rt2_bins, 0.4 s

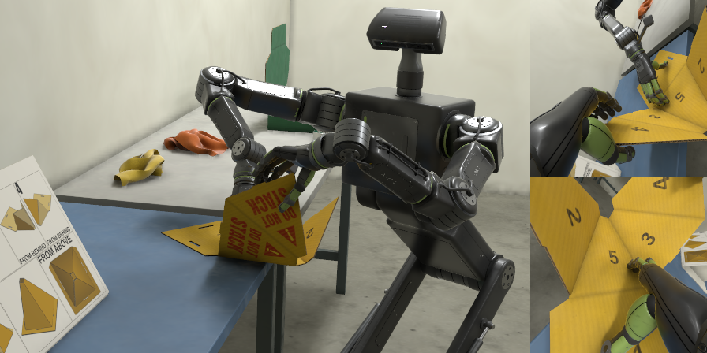R 467 -110 -1, 4 2 -100, 76 65 4, 96, tips 16 -37 105, 21 130 107, 4 131 107, -13 131 104, -31 125 83. L 583 64 179, 31 -42 -85, 35 88 -31, 62, tips 15 -9 124, 21 -85 126, 4 -85 125, -12 -86 122, -27 -88 109. Base. Camera 1872 1182 659, -72 -64 -25, -67 74 3

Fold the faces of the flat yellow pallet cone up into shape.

0 128 128 128 128 128 128 0 127 128 127 128 128 128 129 127 128 128 128 128 128 128 128 87 112 128 183 123 139 96 128 128 128 128 128 128 128 128 128 128 128 128 128 128 128 128 128 128
